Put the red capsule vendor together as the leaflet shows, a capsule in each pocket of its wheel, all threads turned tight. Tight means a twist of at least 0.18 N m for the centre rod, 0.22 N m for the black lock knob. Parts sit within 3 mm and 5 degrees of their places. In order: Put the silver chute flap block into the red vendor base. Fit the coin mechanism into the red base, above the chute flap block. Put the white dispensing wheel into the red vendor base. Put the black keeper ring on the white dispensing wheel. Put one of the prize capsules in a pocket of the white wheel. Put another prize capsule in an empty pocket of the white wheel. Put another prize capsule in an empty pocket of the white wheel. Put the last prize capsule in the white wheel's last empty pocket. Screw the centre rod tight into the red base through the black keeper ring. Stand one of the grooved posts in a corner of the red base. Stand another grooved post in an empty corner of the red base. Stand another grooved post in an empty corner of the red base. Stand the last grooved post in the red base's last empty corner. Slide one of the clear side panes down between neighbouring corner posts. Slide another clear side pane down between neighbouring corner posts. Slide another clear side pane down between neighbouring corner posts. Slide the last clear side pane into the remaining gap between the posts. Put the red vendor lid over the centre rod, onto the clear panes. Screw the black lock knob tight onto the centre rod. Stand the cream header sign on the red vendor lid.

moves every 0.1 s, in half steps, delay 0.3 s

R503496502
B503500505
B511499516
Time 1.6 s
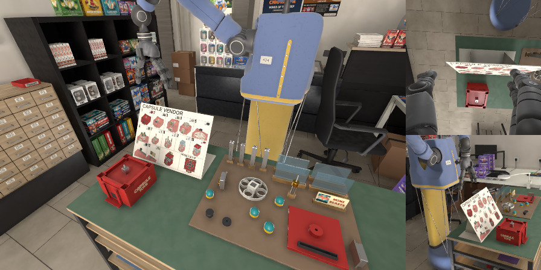C534 R437566469501600500590500457152t500408677i515590678m485590678e444450576

B522499531
B532499546
B539499557
B544499564
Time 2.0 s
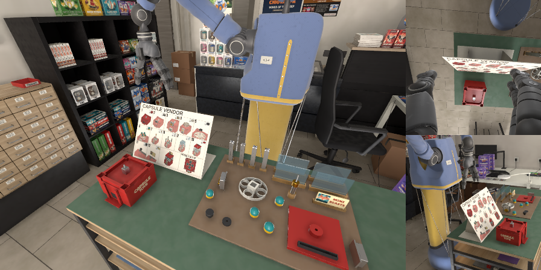C534 R439565462501600500592499461152t500408677i515590678m485590678e443450570

B547499568
B546499568
R506494506 B543499563
B537499553
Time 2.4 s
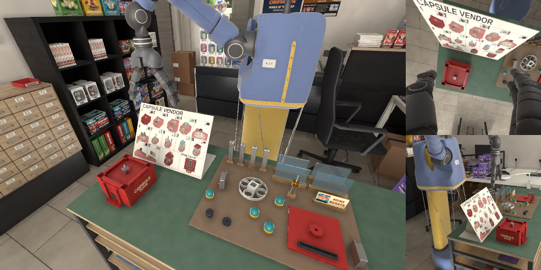C534 R451566414501600501597499478152t500408677i515590678m485590678e437450526

B528499541
B518499527
hold
hold
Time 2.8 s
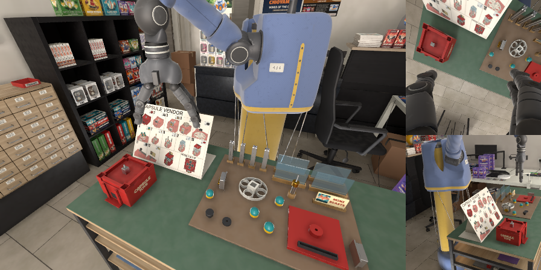C534 R472566371500600501600500495152t500408677i515590678m485590678e438449477

hold
hold
hold
hold
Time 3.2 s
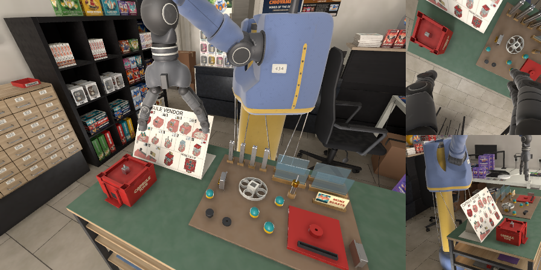C534 R477565365500600500600500498152t500408677i515590678m485590678e439450466

hold
hold
hold
R503492502
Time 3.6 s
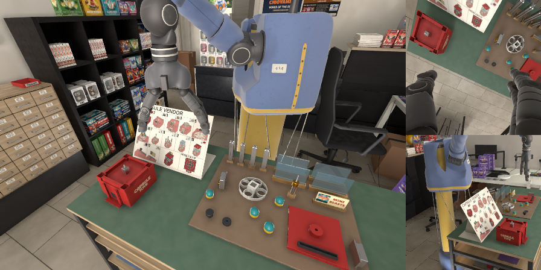C534 R477566364500600501600500498152t500408677i515590678m485590678e440450464

R503482499e499488494
R503472499e497476493
R503462502e496468495
R504454505e497464498
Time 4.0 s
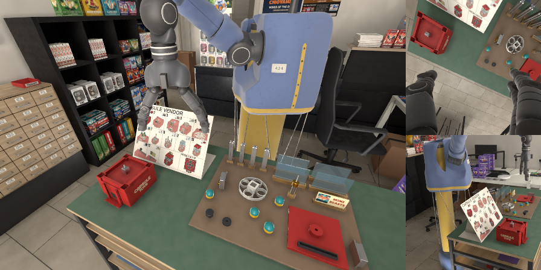C534 R476565365501600501600499498152t500408677i515590678m485590678e440449465

R502446504e498458499
R502442504e500456500
R503450502e499460497
R502456501e498464496
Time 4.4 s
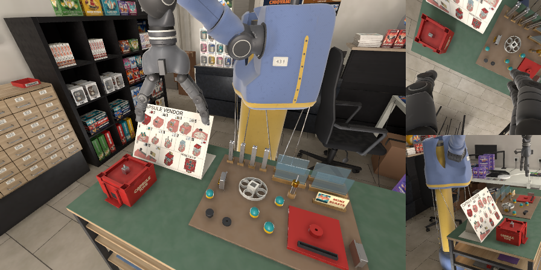C534 R477556365501600501600500498152t500408677i515590678m485590678e440442465

R502456501e498464496
R503454502e498464496
R503458502e498464496
R503458502e498464496
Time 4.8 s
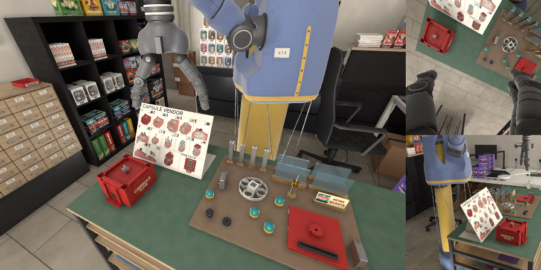C534 R476546365501600501600499498152t500408677i515590678m485590678e440432465

R502458504e496466495
R502456504e495464497
R503452502e498462496
R503454502e498464496
